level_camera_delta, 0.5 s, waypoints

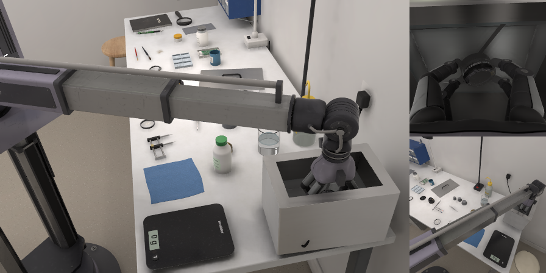R 245 755 674, 0 100 0, 99 0 10, 49, tips 19 -35 147, 18 30 146, -18 35 146, -18 -30 146. Camera 854, -5 62 78, 100 7 0

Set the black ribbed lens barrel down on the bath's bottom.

R524499501502500486485t500514497i500484496m500480496r500515496
